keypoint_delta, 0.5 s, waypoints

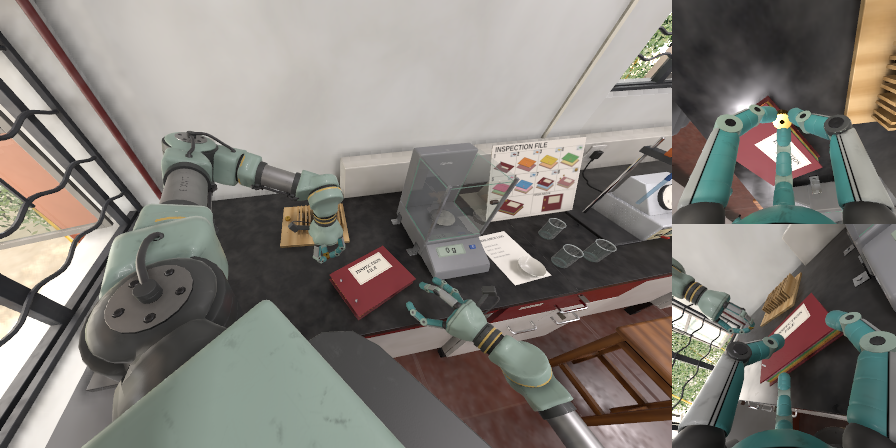R 237 550 300, -57 15 81, 24 97 -1, 69, tips 0 -8 147, 53 28 147, -51 30 147. L -29 558 422, 0 100 1, -45 0 89, 15, tips 0 14 146, 15 -9 146, -13 -7 145. Base. Head 43 45. Camera 1529, 0 71 70, 100 0 0

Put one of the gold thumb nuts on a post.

R500500500t500500500i500500500m500500500 L544510450498500473506500525t500485492i481512488m517509490 B500500500
